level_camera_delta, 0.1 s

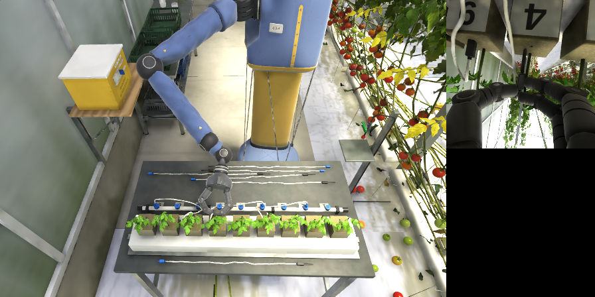R -77 1052 526, -17 34 -93, 99 8 -15, 4, tips 0 -16 158, 15 15 161, -15 6 161. Base. Camera 2056, -3 77 64, 100 4 0

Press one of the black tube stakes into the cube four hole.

R509501498488501500496t500503499i500496498m500497498 B500500500
